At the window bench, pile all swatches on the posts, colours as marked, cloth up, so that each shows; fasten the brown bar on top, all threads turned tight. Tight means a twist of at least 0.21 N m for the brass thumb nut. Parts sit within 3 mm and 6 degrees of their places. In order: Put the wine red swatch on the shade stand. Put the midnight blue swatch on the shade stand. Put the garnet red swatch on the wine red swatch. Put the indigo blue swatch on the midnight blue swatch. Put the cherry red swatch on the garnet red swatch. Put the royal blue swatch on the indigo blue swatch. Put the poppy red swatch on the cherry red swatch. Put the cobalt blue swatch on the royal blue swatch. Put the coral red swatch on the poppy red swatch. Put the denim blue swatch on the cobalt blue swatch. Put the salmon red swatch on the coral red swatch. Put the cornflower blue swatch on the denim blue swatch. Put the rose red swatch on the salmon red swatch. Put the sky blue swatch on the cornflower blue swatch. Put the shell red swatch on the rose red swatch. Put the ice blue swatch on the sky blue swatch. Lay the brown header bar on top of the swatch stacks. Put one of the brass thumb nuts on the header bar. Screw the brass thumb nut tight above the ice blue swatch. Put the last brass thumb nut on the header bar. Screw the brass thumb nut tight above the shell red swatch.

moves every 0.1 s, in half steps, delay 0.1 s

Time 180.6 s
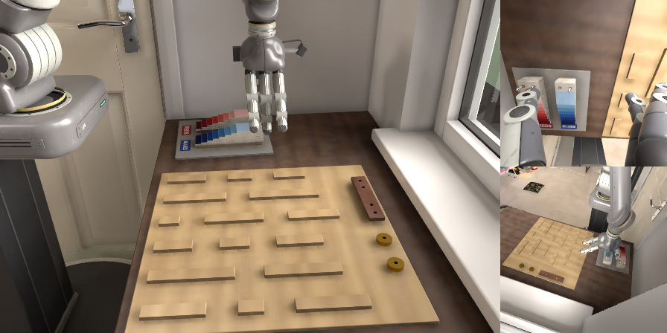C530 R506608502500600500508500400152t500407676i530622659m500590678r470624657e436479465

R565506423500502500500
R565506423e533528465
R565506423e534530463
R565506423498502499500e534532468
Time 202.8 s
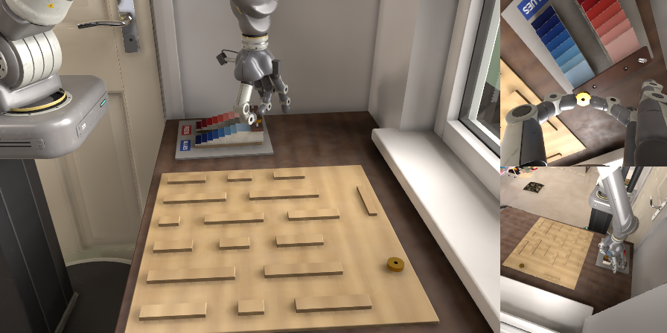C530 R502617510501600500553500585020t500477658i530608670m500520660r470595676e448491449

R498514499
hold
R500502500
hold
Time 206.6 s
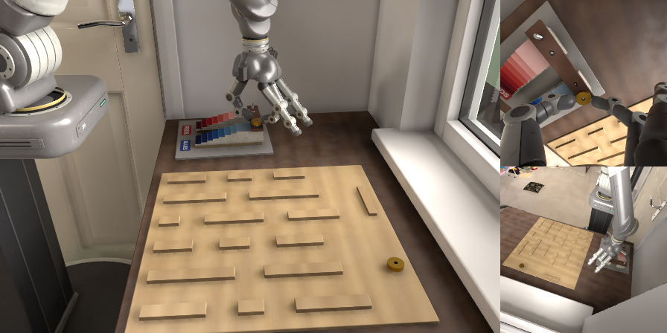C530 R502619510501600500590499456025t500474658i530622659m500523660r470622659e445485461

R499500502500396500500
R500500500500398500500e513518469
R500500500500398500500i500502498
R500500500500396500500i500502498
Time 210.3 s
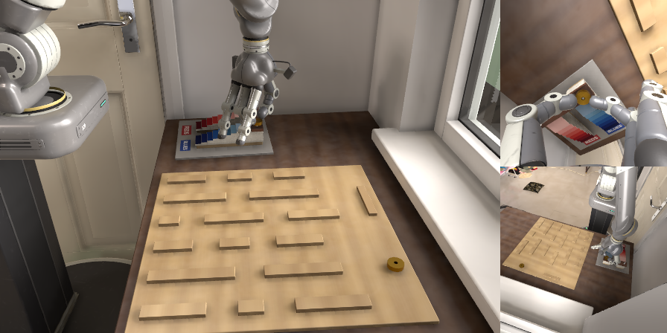C530 R502619510499600500442500419020t500477658i530608670m500520660r470599675e440481475

R501500498500454500500t500498500m500502500r500501500
R501500498500416500500t500497500m500503500
R500500500500400500500
R499500502500396500500t500499500i500508494r500512492e512508470
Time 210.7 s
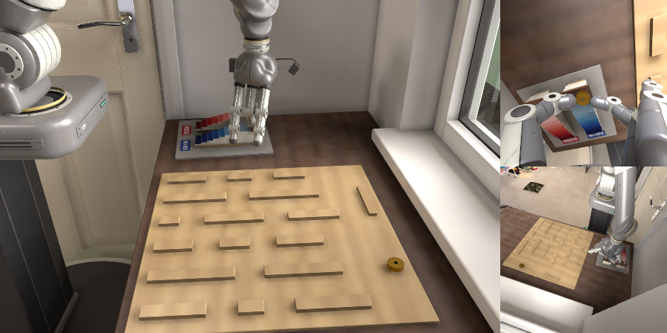C530 R502619509500600500482500402024t500475658i530608670m500522660r470599675e441482472

R499500502500396500500i500507495r500514491
R501500498500398500500i500512490r500515490
R502500501500396500500r500515489e512512468
R502500501500396500500i500509493r500511491
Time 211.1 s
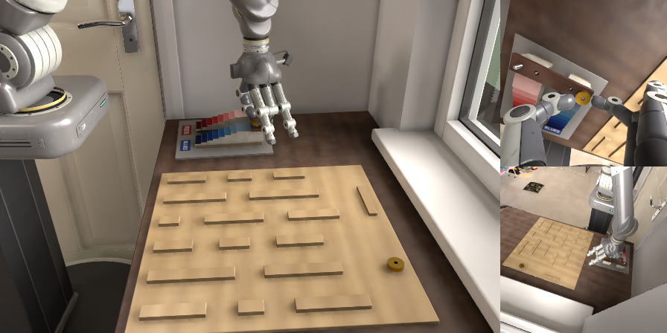C530 R502619509500600499558499419025t500474658i530615666m500523660r470615665e443483467

R500500500500398500500i500508493r500507494
R499500502500398500500i500508493
R500500500499396502500i500505496e514516467
R500500500499396502500i500505496r500501499
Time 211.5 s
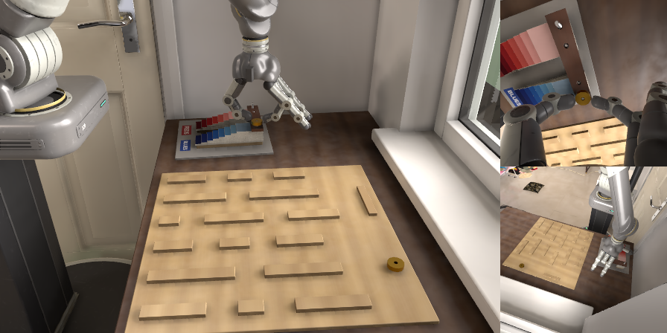C530 R502619510501600499599499485025t500474658i530620662m500523660r470624658e445486460

R500500500500398500500i500505496
R497500501500398500500
R500500500500396500500e514520467
R500500500499404502500
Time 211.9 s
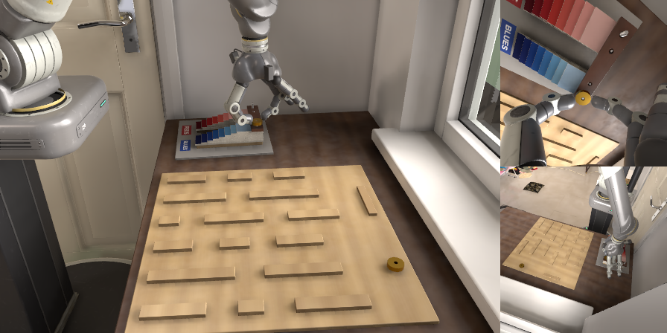C530 R502619510501600500580499560025t500474658i530624657m500523660r470624657e448489454

R500500500499442502500
hold
R500500500500498500500
hold
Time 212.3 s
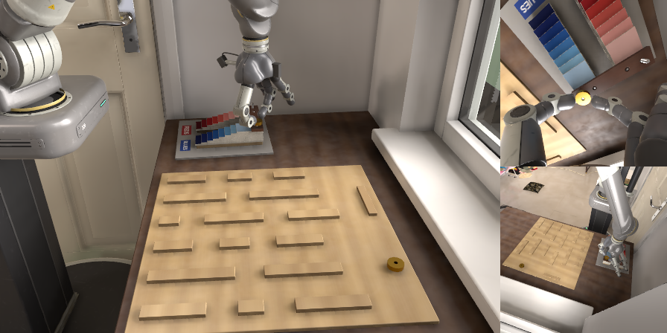C530 R502619510500600500553500585025t500474658i530625657m500523660r470624657e450492449

hold
R500500500500502500500t500505500m500495500
hold
Rt500505500m500494500
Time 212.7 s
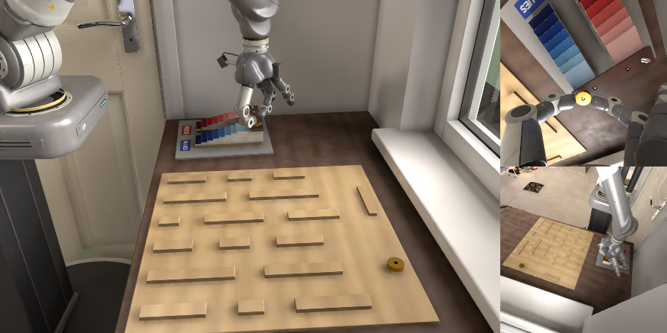C530 R502619510500600500553500585021t500476658i530625657m500521661r470624657e450492449

R500500500500508500500t500500499m500498499
R500500500500544500500t500502498i500497502m500495497r500498502
R500502500500582500500t500504497i500493506m500491495r500493506
R501500498500600500500t500506497i500493506m500490495r500493506e490486524
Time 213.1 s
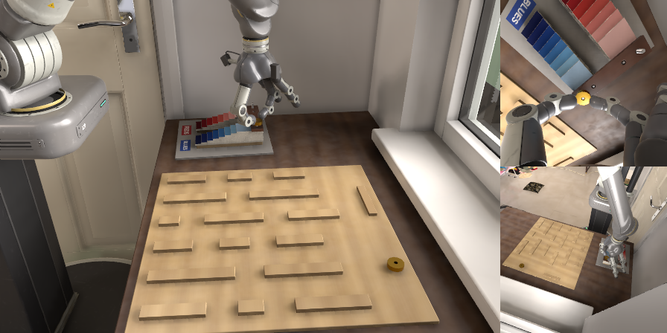C530 R502619510500600500572500570019t500477658i530623658m500519660r470623658e449491451

R501500498500604500500i500492506r500492506
R500500500500604500500i500492506m500489495r500492506
R500500500501604498500i500492506r500492506e488484528
R500500500499604497500i500492505r500492505
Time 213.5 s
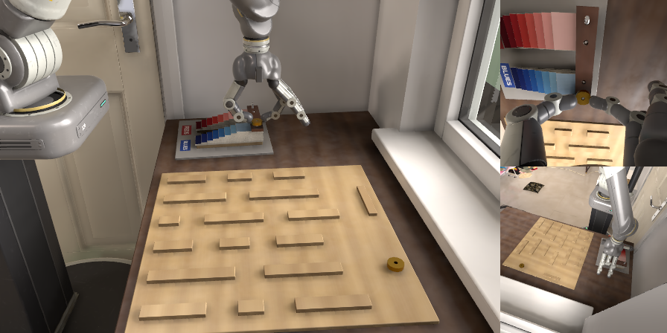C530 R502619510500600500600500508019t500477658i530614665m500519660r470615665e447488457

R500500500498604499500i500492505r500492505
R500500500500602500500i500492505r500492505
R500500500500602500500i500492505r500492505e491492522
R500500500500602500500i500493504r500493504
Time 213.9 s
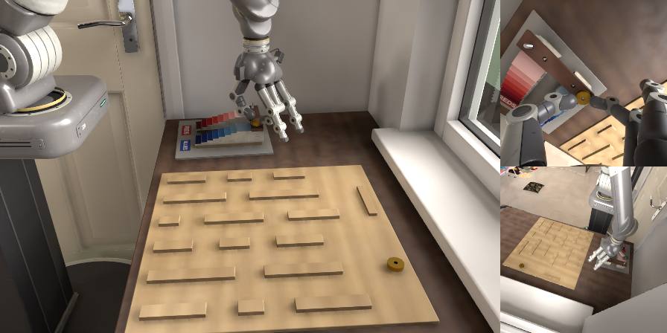C530 R502619509500600500568500427019t500477658i530604672m500519661r470604672e444484464

R500500500500604500500
R500500500498604499500
R500500500498604499500
R500500500500602500500e491494522
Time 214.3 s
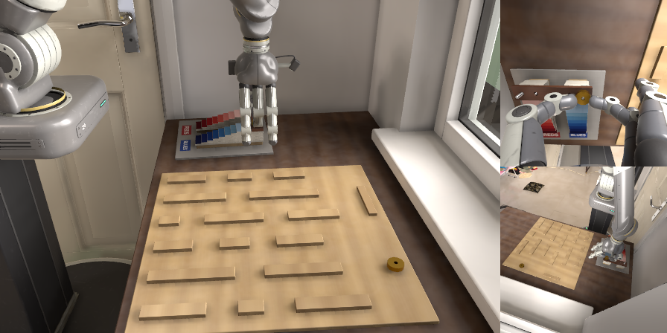C530 R502619509499600500495500400019t500477658i530598675m500519661r470598675e442482470

R500500500500596500500
R500500500500560500500
hold
hold
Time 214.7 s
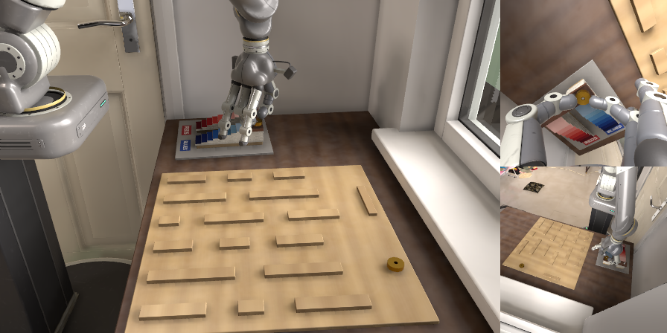C530 R502619510499600500442500419019t500477658i530598675m500519661r470598675e440481475

hold
Rt500503498m500495497
R500500500500492500500t500499500m500499500
R500500500500456500500t500498500m500502500
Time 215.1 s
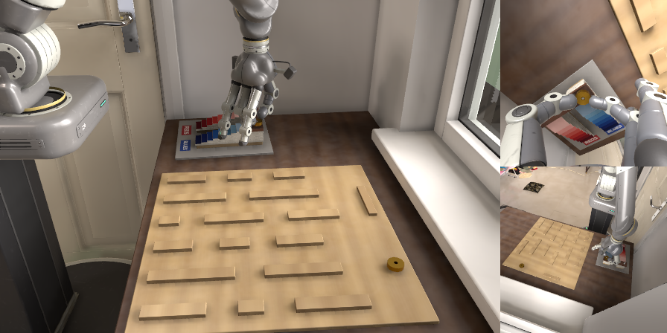C530 R502619510499600500442500418019t500477658i530598675m500519661r470598675e440481475

R503500499500416500500t500497500m500503500
R503500499500398500500m500503500e512508470
R500500500500396500500t500499500i500512493m500503500r500512493
R498500499500398500500i500516490r500516490
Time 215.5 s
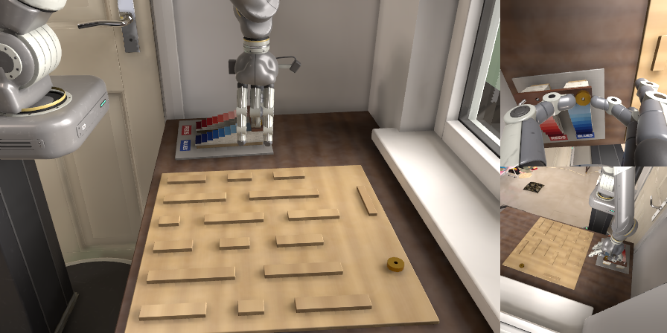C530 R502619509500600500502500400024t500474658i530599675m500522661r470599675e442482471

R500500500500396500500i500516490r500516490e513510469
R500500500500396500500i500514490r500514489
R500500500500398500500i500511491r500511491
R499500502500398500500
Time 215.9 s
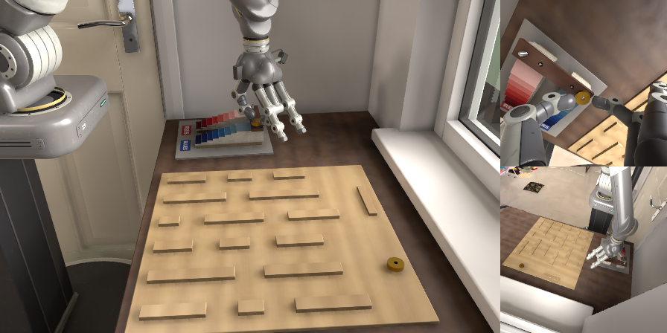C530 R502619509500600499573499432026t500474658i530619662m500524661r470618662e444484464

R502500501500396500500i500504496e514516467
R500500500499398502500i500505496r500502498
R500502500499398502500
R500500500500396500500i500503497
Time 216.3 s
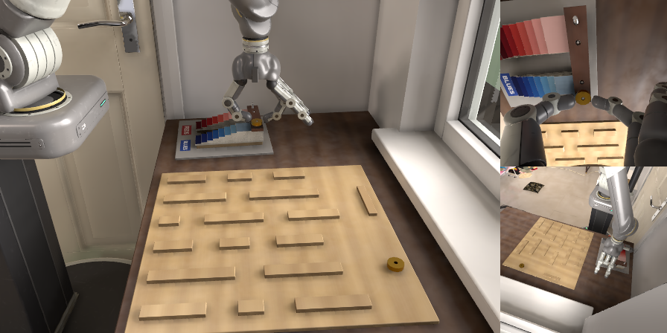C530 R502619510501600499600499505026t500474658i530623659m500524661r470624657e446487458

R500500500500396500500e512518466
R500500500500398500500
R500500500499406502500
R500500500499442502500
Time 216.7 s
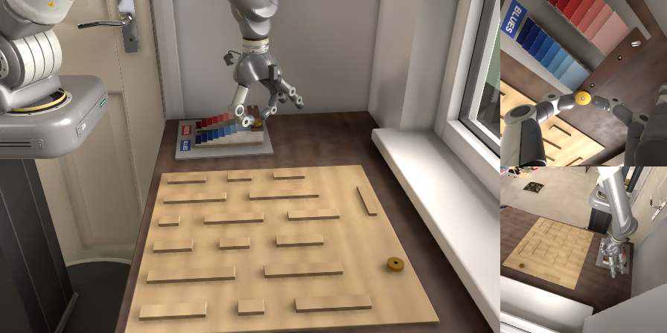C530 R502619510501600500573499568026t500474658i530624657m500524661r470625657e449490451

R500500500500480500500
R500500500
hold
Rt500504500m500495500
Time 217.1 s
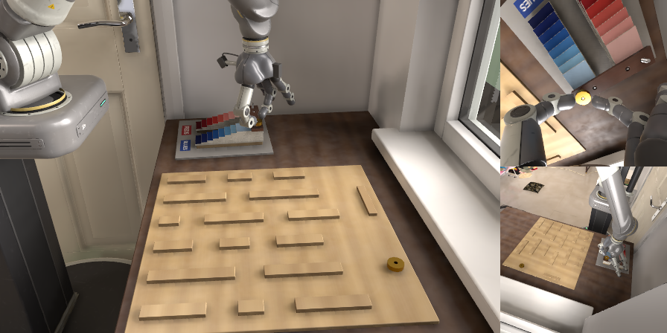C530 R502619510501600500553500585026t500474658i530624657m500524661r470625657e450492449

R500500500500502500500t500505500m500494500
Rt500505500m500494500
R500500500500502500500t500499499m500499499
R500500500500508500500t500501498i500498501m500495497r500498502
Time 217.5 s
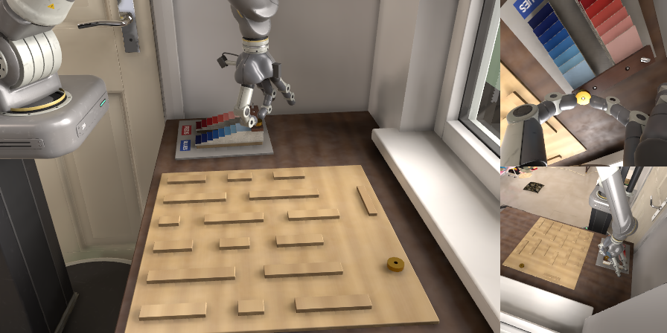C530 R502619510501600500553500585020t500477659i530624657m500520661r470625657e450491450

R500500500500544500500t500504497i500493506m500492495r500495505
R500500500500582500500t500506497i500492506m500490495r500493506e493490519
R500500500500600500500i500492506r500492506
R498500499500604500500i500492506m500489495r500492506
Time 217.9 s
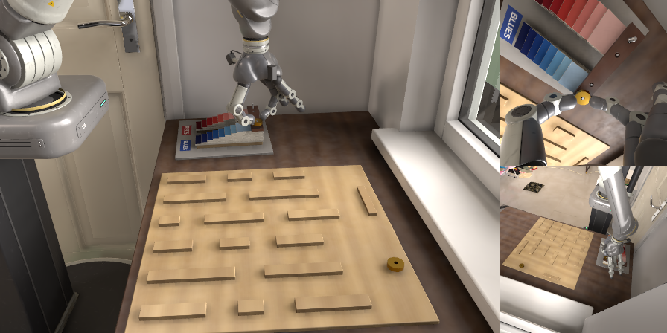C530 R503619510500600500584500554019t500477658i530617663m500519660r470619662e449490452

R500500500500604500500i500492505r500492506
R500500500500604500500i500492505r500492505e490486524
R500500500500602500500i500492505r500492505
R500500500500602500500i500492504r500492505
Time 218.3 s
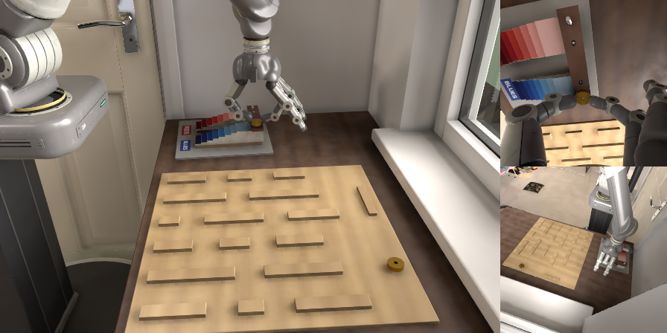C530 R502619510500600500597500478019t500477658i530608669m500519660r470609669e446487458

R500500500498604499500i500492504r500492505
R500500500498604499500i500493504m500490495r500492504e488488528
R500500500498602499500
R500500500501602498500i500496503r500496502
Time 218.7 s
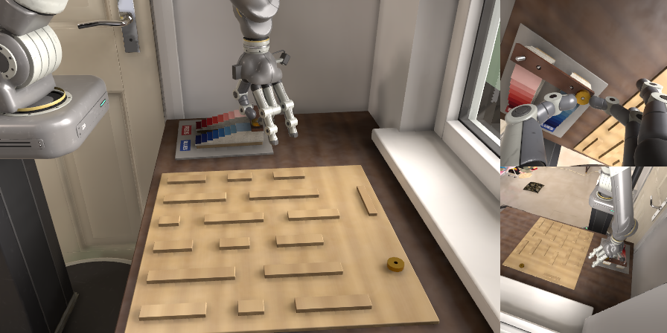C530 R502619509499600499552500414019t500477658i530599674m500519660r470599675e444484465

R500500500501604498500i500496502r500496501
R500500500500604500500e492494525
R500500500499602502500
R500500500498596499500
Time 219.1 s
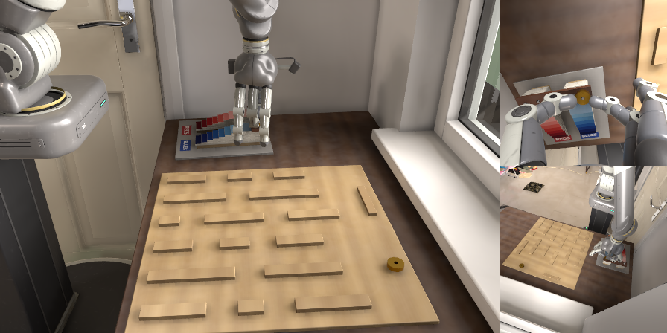C530 R502619509500600500485500401019t500477658i530595676m500519660r470594676e442482471

R502500501498558499500
R502500501500518500500
hold
hold
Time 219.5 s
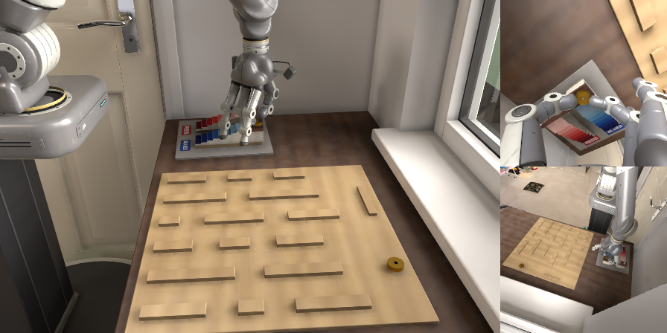C530 R502619510500600500442500419019t500477658i530594676m500519661r470594676e440481475

Rt500503499m500495498
R503500499500490500500t500499500m500499500
R503500499500454500500t500498500m500502500
R503500499500416500500t500497500m500503500e511508474
R500500500500398500500m500503500
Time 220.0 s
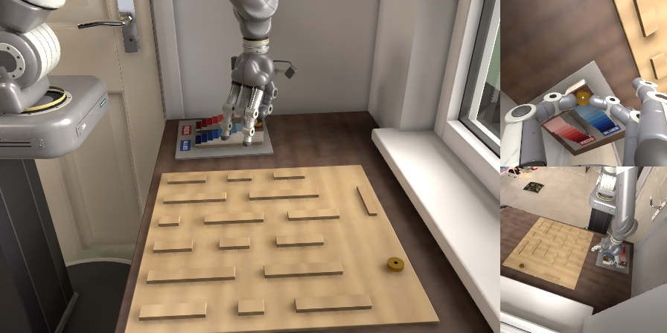C530 R502619510500600500455500411020t500476658i530594676m500520661r470594676e441481474

R498500499500396500500t500499500i500510495m500503500r500510495
R500500500500396500500i500519489r500516492e513510469
R500500500500396500500i500520488r500522488
R501500498500396500500i500518488m500500499r500515490
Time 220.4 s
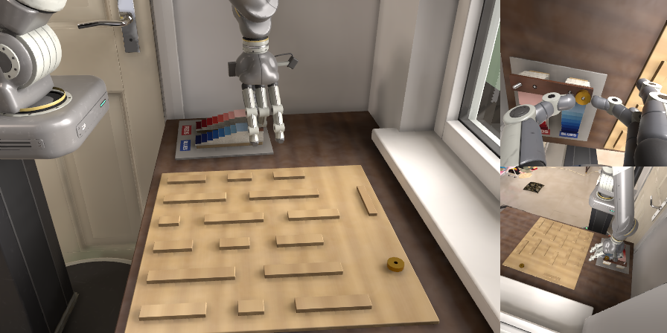C530 R502619509500600499522499402025t500474658i530600674m500523661r470599673e443483467

R500500500499398502500i500513491r500513490
R499502502499398502500i500508494r500505496e514516467
R502502501500398500500i500504497
R500500500500396500500r500505496
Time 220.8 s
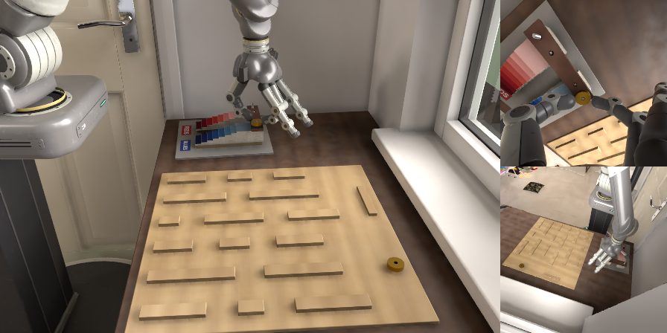C530 R502619510500600499590499456026t500474658i530623658m500523660r470619662e445486461

R499498502500396500500r500504496
R500500500499398502500i500501499e514516467
R498500499499398502500r500503497
R500500500500398500500i500502498r500503497
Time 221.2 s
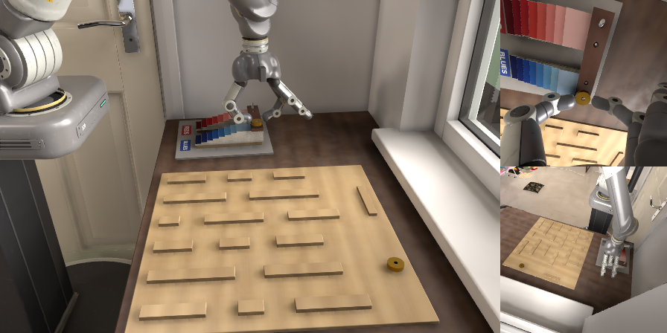C530 R502619510501600499594499534026t500474658i530623659m500523660r470621660e448489454

R500500500500404500500
R500500500499442502500
R500502500499480502500
Ri500503497r500503497
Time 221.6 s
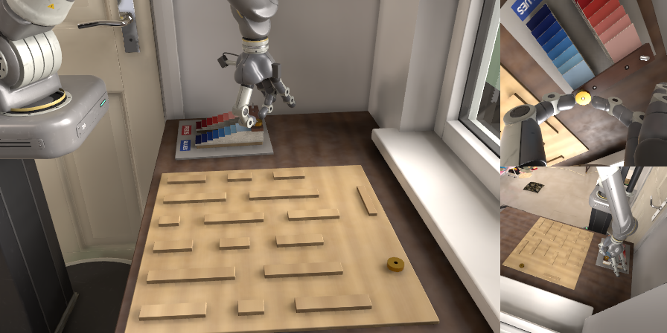C530 R502619510500600500554500584026t500474658i530623659m500523660r470621661e450492450

hold
Rt500504500i500502498m500496500r500504496
Rt500505500m500495500
R500498500500502500500t500505500r500505495
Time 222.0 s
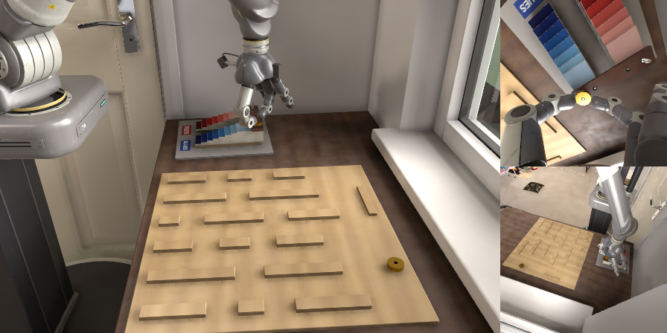C530 R502619510500600500553500585022t500476658i530622659m500521660r470620662e450492450

Rt500499500m500495500
R500500500500508500500t500501498i500502498m500497498r500504496
R500500500500544500500t500503497i500499501m500493496r500501499e497496505
R501500498500582500500t500506497i500494504m500491495r500497503
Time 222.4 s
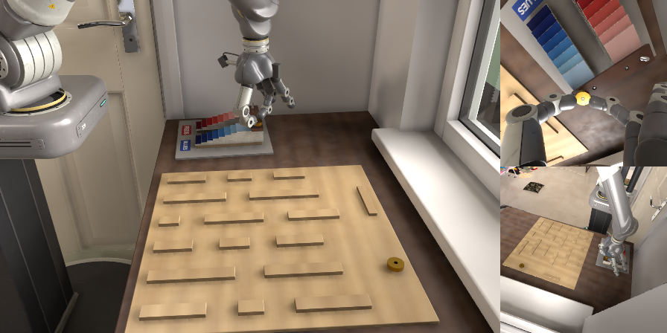C530 R502619510500600500559500581019t500477658i530621660m500519660r470619662e450492450

R501500498501600498500i500492506r500494504
R501500498501604498500t500507497i500492506m500490495r500494504
R501500498500604500500i500492505r500493505e489486526
R501500498500604500500i500492505r500492505
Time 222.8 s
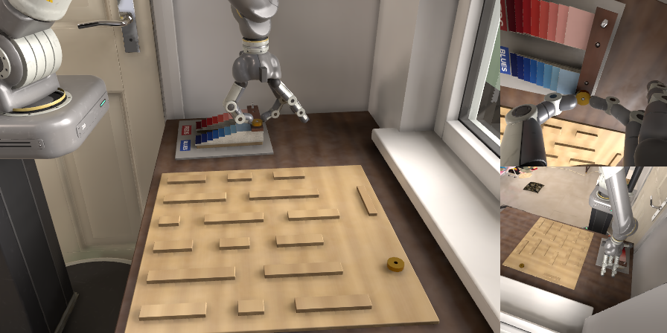C530 R502619510500600500598500518019t500477658i530613667m500519660r470612667e447488455

R499500497500604500500i500492505r500492505
R498500499500604500500i500492505e488488528
R498500499498604499500i500492504r500495503
R498500499498602499500
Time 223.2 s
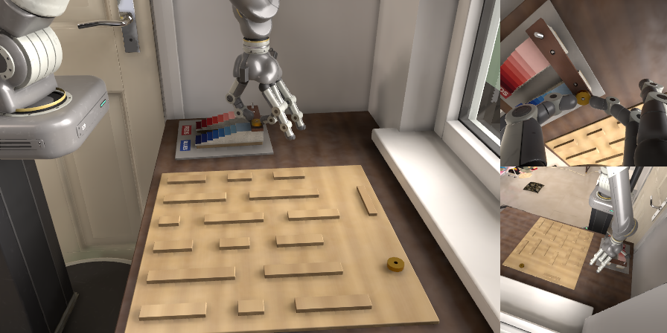C530 R502619510500600500581500441019t500477658i530602673m500519660r470604673e445486461

R498500499500602500500e491490527
R498500499500604500500i500496502
R498500499500604500500
R498500499498602499500e489492526
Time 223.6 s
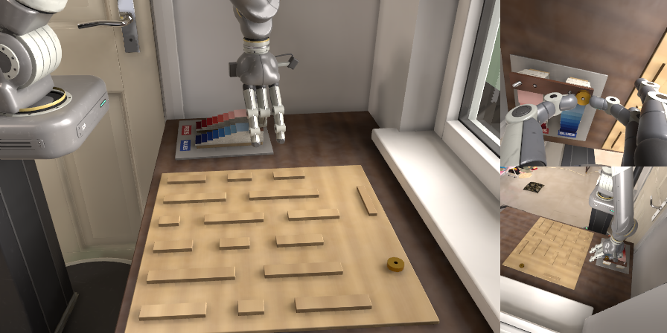C530 R502619510499600500515500401019t500477658i530597676m500519660r470601674e443483468

R498500499498602499500
R500500500500596500500
R500500500500560500500
hold
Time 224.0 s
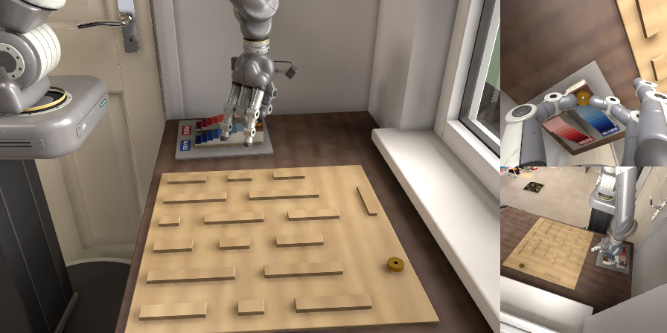C530 R502619510499600500445500416019t500477658i530595676m500520660r470601674e441482474

hold
hold
Rt500503499m500494498
R500500500500492500500t500499500m500499500
R500500500500456500500t500498500m500502500
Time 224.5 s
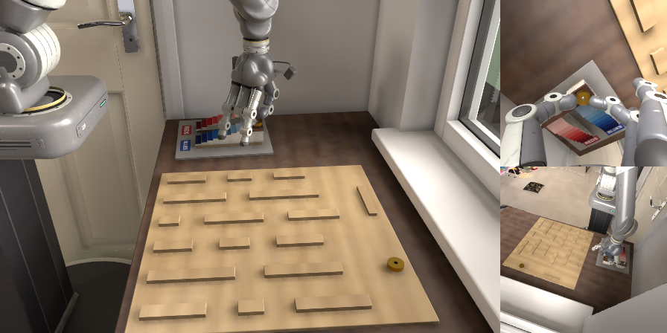C530 R502619510499600500442500418019t500477658i530595676m500519660r470601674e440481475

R500500500500416500500t500497500m500503500e511506474
R501500498500398500500m500503500
R501500498500396500500t500499500i500515492r500512493
R499500502500396500500i500520488r500514491
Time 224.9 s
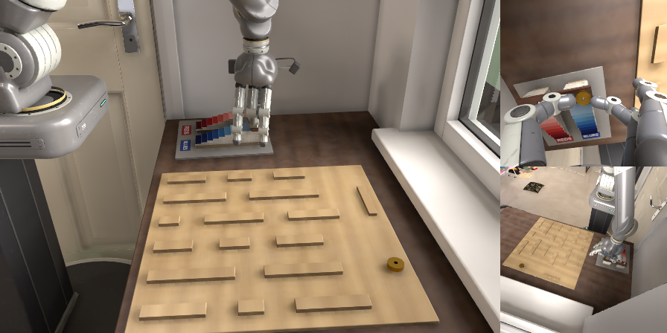C530 R502619509500600500492500400024t500475658i530595676m500522661r470601674e442482470

R499500502500398500500i500520487r500512492e512512468
R500500500500398500500i500515489r500509493
R501500498500398500500i500511492m500500499r500509492
R502500501499396502500i500507495r500509492
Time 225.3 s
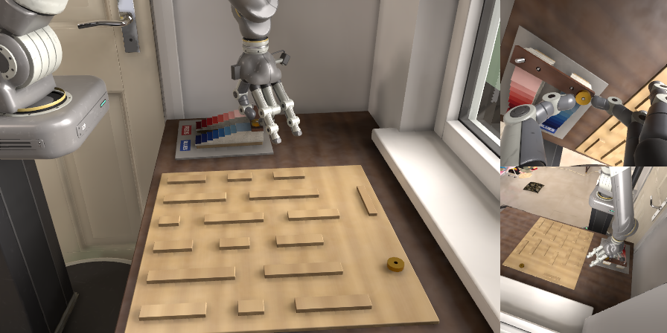C530 R502619509501600499566499425025t500474658i530617663m500523661r470615665e444484464

R502500501499396502500i500503497
R500500500502396501500e513516464
R499500502502398501500i500503497
R500500500500398500500i500503497
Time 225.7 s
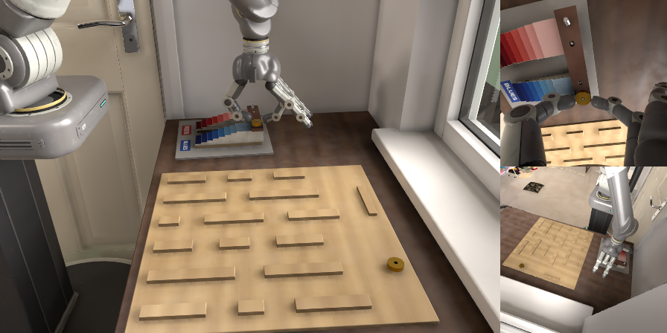C530 R502619510501600500600499495025t500474658i530621660m500523660r470624657e447487458

R500500500500398500500i500503497e512518470
R500500500500396500500i500503497
R498500499500404500500i500503497
R499500502500442500500i500503497
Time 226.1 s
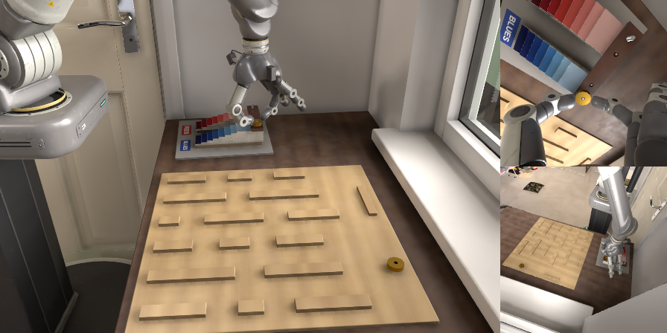C530 R502619510501600500573499568025t500474658i530619662m500523660r470624657e449491451

R500500500
R500500500499498502500i500506495
hold
R500500500i500505496
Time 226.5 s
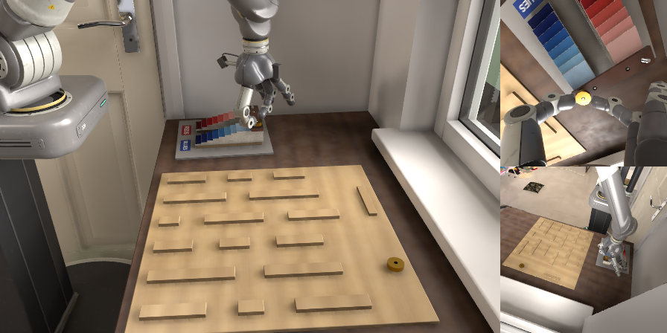C530 R502619510501600501553499585025t500474658i530618663m500523660r470624657e450492449

Rt500505500i500503497m500496500
Rm500495500
R500500500500502500500t500505500
Rt500499500m500499500
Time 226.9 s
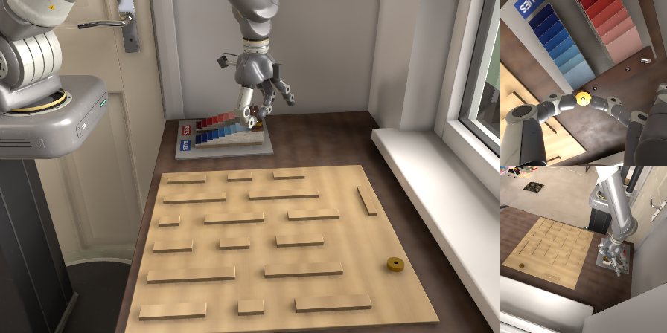C530 R502619510500600500553500585021t500477658i530624658m500521660r470624657e450492449

R500500500500508500500t500501498i500498502m500496498r500498502e501502498
R500502500500544500500t500504497i500493506m500492496r500494505e496496507
R500500500500582500500t500505497i500493506m500491495r500493506
R501500498498600499500i500492506r500492506e489482526
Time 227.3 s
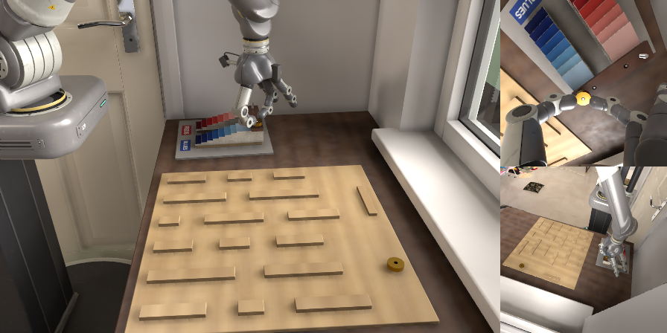C530 R502619510500600500559500580019t500477658i530624658m500520660r470623658e450492450

R501500498498604499500t500506497i500492506m500490495r500492506
R501500498501604498500i500492506r500492506
R501500498501604498500i500492505r500492505
R501500498500604500500i500492505r500492505e489488526
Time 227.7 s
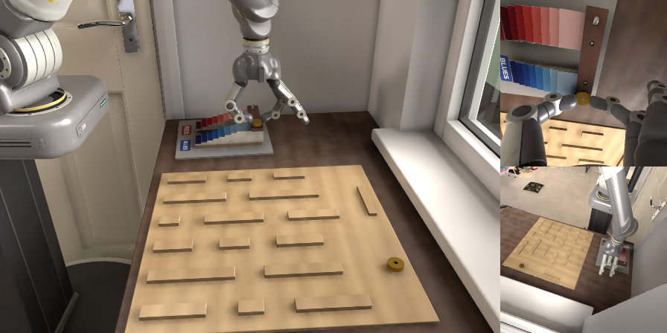C530 R502619510500600500600500508019t500477658i530612667m500520660r470612667e447488457

R500500500500602500500i500492505r500492505
R498500499500602500500i500492505r500492505
R498500499498604499500i500493504r500492504
R498500499498604499500e491490527
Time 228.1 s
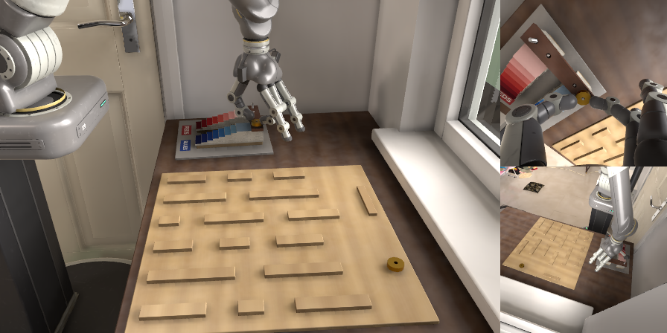C530 R502619510500600500575500434019t500477658i530603673m500520660r470602673e445485463

R498500499500604500500
R498500499500602500500r500497501
R498500499500602500500
R498500499500604500500
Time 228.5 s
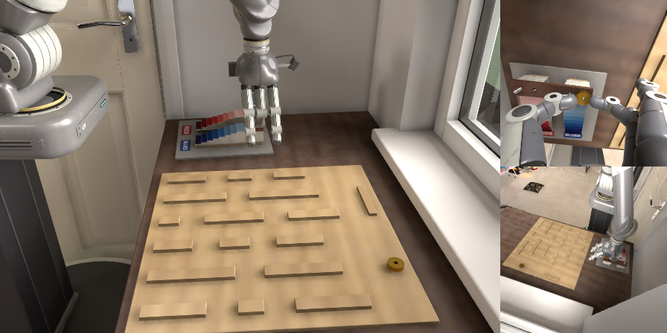C530 R502619510500600500515500401019t500477658i530599675m500520660r470597675e442483469

R498500499500596500500e493494523
R500500500498558499500
R500500500498520499500
R500500500500502500500
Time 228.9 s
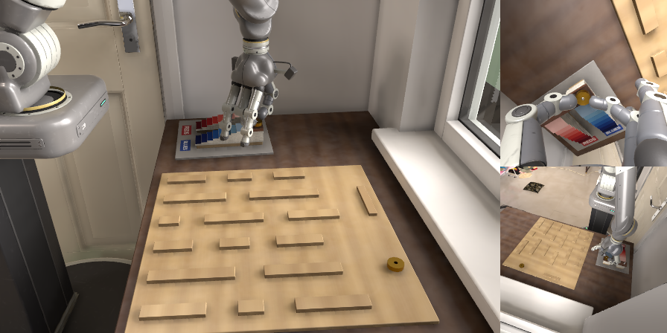C530 R502619510500600500443500418019t500477658i530598675m500520660r470595676e441481474

hold
hold
Rt500505498i500499500m500492496
R500500500500492500500t500502499m500497499
